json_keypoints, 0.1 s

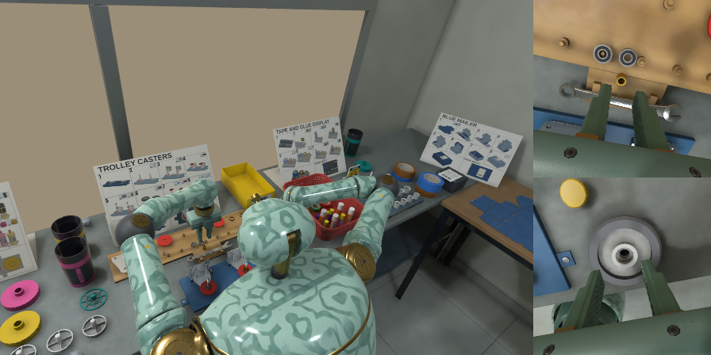R 386 -260 85, 1 1 -100, -1 -100 -1, 41. L 562 -16 73, -2 1 -100, -1 -100 -1, 24. Base. Camera -184 315 926, 64 -50 -58, -55 -83 10
{"right": {"points": [385.1, -260.5, 205.0, 386.5, -229.2, 85.3, 385.8, -289.9, 84.8]}, "left": {"points": [563.6, -16.9, 193.3, 561.6, -37.7, 73.1, 562.0, 6.2, 73.5]}, "base": [0.0, 0.0, 0.000]}

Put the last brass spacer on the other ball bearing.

{"right": {"points": [385.0, -265.8, 201.1, 386.3, -235.5, 81.1, 385.5, -296.1, 81.1]}, "left": {"points": [563.5, -15.5, 193.3, 561.7, -36.7, 73.2, 562.1, 7.2, 73.5]}, "base": [0.1, -0.2, 0.000]}
